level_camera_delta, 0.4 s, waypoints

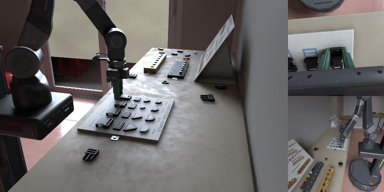R -105 434 975, 1 100 0, 26 0 97, 27. Base. Camera 457, 0 41 91, 100 0 0

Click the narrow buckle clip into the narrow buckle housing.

R500500500500500501512 B500500500
